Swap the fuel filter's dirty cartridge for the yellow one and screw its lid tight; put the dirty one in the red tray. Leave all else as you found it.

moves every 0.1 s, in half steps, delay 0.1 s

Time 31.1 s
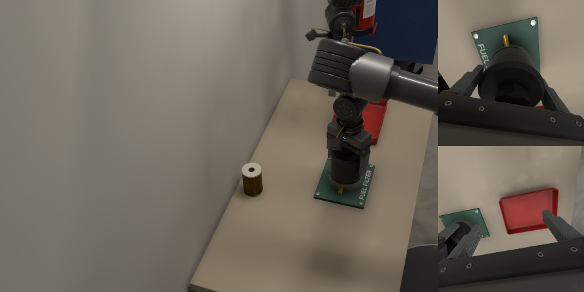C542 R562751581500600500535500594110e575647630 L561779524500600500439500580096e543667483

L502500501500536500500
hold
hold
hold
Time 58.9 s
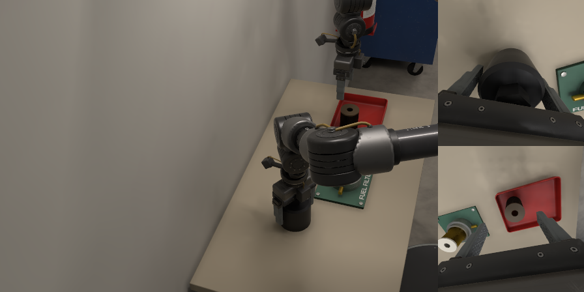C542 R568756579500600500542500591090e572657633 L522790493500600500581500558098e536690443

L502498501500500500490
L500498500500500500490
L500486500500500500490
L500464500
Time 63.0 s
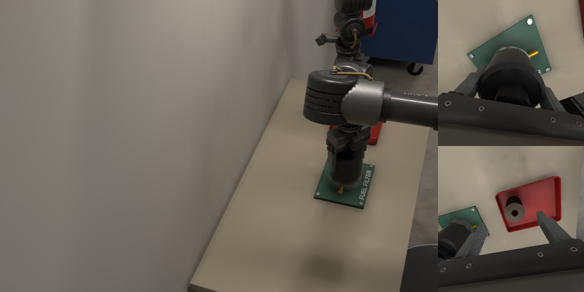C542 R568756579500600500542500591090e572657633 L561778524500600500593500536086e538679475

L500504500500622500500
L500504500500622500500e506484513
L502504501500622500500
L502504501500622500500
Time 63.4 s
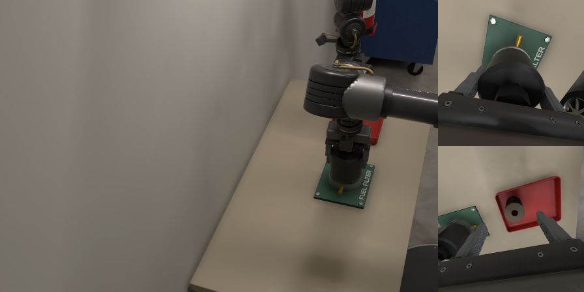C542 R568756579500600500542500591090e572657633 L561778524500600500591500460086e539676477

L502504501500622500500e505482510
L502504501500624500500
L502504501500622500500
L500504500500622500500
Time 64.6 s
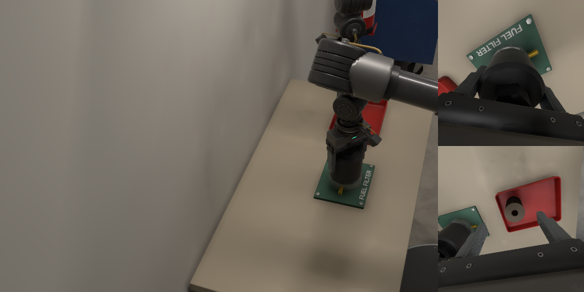C542 R568756579500600500542500591090e572657633 L561779524500600500410500457086e543666483

L500504500500622500500
L500504500500622500500e497508498
L500504500500624500500
L500504500500616500500
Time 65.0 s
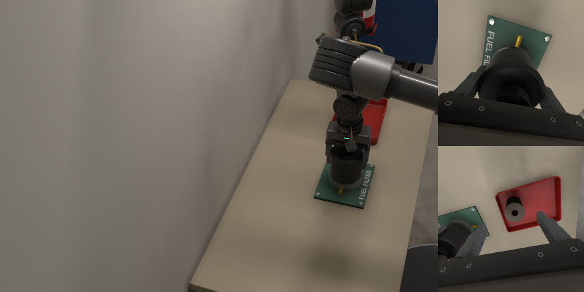C542 R568756579500600500542500591090e572657633 L561779524500600500406500534086e543666483

L500504500500578500500
L500504500500536500500
hold
hold
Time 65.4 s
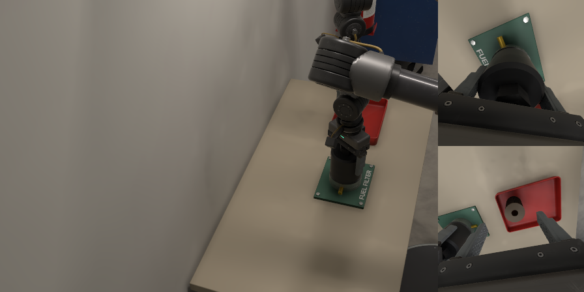C542 R568756579500600500542500591090e572657633 L561779524500600500445500584086e543666484

hold
L500504500500500500510
hold
hold
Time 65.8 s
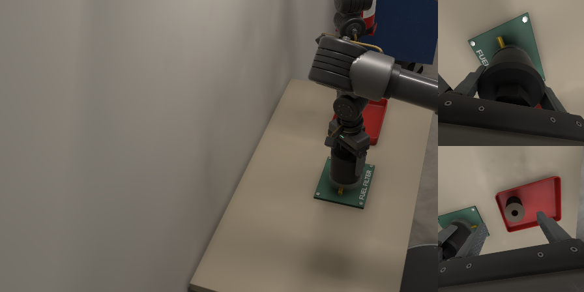C542 R568756579500600500542500591090e572657633 L561779524500600500446500584095e543666484

hold
L501498498500476500500
L501498498500432500500
L500500500500394500500
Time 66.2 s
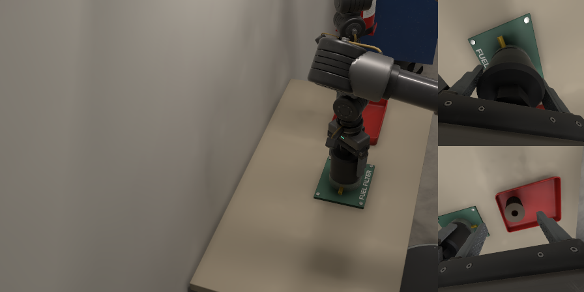C542 R568756579500600500542500591090e572657633 L561779524500600500443500582096e543666484

R500500500 L500500500500378500500
L500500500500378500500
L500500500500378500500
L500500500500376500500e493518489
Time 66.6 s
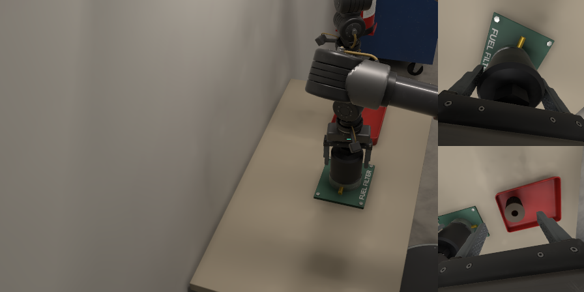C542 R568756580500600500542500591090e572657633 L561779524500600500401500512096e541670481

L500498500500376500500
L500500500500374500500
L500500500500374500500e495516492
L500500500500376500500
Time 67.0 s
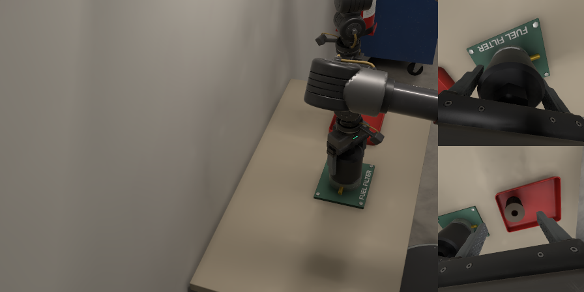C542 R568756580500600500542500591090e572657633 L561779524500600500417500444096e540674478

L500498500500376500500
L502500501500376500500
L501500498499374502500e498516496
L501500498500374500500
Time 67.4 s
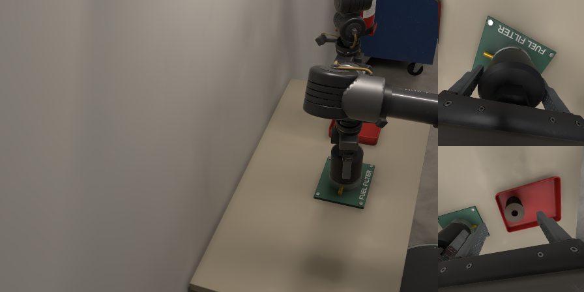C542 R568756580500600500542500591090e572657633 L561779524500600500483501401096e539677476

L500498500500376500500
L500498500500376500500
L500500500498378499500e498514499
L500500500500378500500
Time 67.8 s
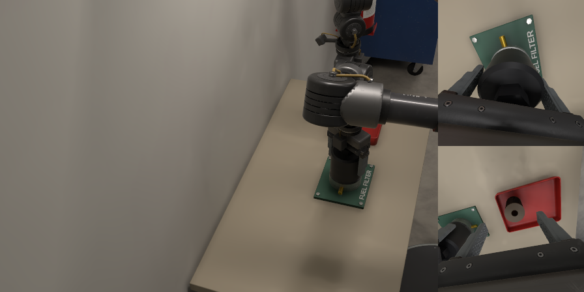C542 R568756579500600500542500591090e572657633 L561779524500600500569500427096e538681475

L500500500500376500500
L503500499500374500500
L500500500500374500500e498508496
L500500500500400500500e501492503
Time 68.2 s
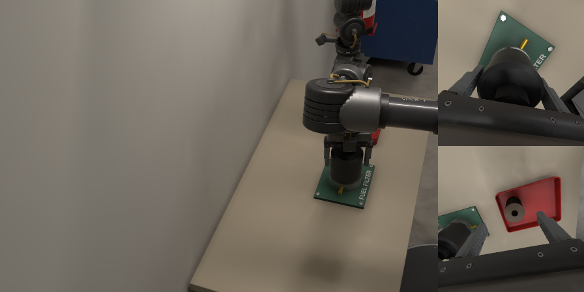C542 R568756580500600500542500591090e572657633 L561779524500600500600500501096e538684474

L500500500500444500500
hold
hold
hold
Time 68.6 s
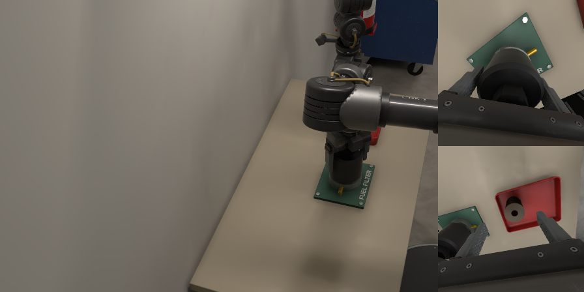C542 R568756580500600500542500591090e572657633 L561779524500600500594500535096e538683474

L500500500500500500460
L500500500500500500460
L500500500500500500460
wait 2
L501498498500500500460
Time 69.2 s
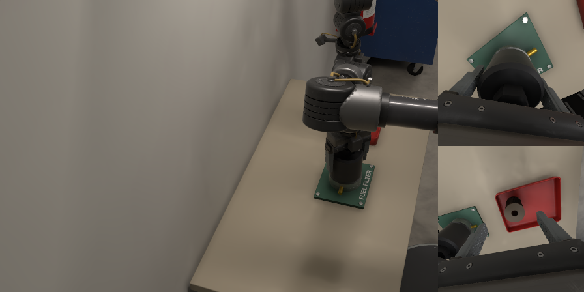C542 R568756580500600500542500591090e572657633 L561779524500600500594500535088e538683474

L501498498500500500490
L501498498500500500490
L501498498500508500490
L501500498500544500500
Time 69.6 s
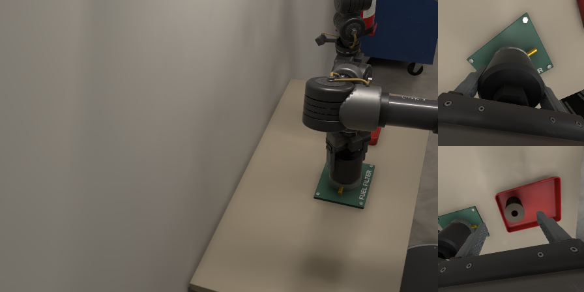C542 R568756580500600500542500591090e572657633 L561779524500600500594500535087e538683474

L500500500500586500500
L500500500500614500500
L500500500500622500500e503480507
L500500500500620500500
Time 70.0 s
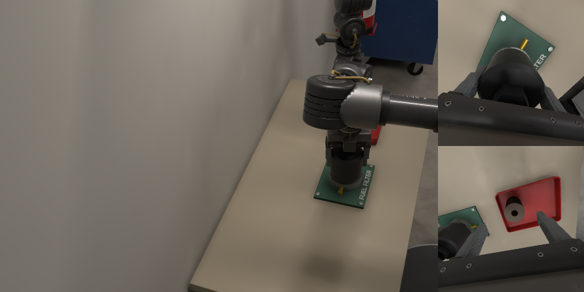C542 R568756579500600500542500591090e572657633 L561779524500600500598500480087e538682475

L500500500500620500500
L500500500500620500500
L500500500500620500500e505480510
L500500500500622500500
